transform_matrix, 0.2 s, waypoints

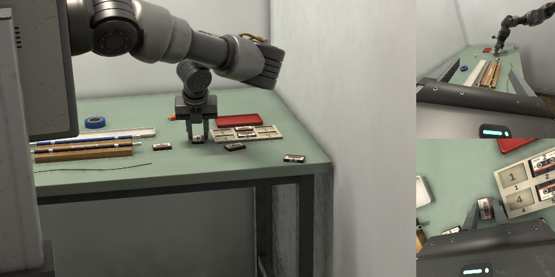R 522 -522 20, 39 -11 -91, -26 -96 0, 32. L 502 52 227, 18 -98 -7, -93 -15 -34, 110. Camera -1234 -122 631, 92 -22 -33, -25 -97 -4
right matrix: 0.881 -0.263 0.393 0.522 -0.241 -0.965 -0.106 -0.522 0.407 -0.001 -0.913 0.020; gripper: 0.032
left matrix: -0.323 -0.929 0.181 0.502 -0.127 -0.147 -0.981 0.052 0.938 -0.339 -0.070 0.227; gripper: 0.110

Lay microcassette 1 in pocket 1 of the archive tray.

right matrix: 0.866 -0.318 0.386 0.522 -0.291 -0.948 -0.128 -0.522 0.407 -0.001 -0.913 0.029; gripper: 0.000
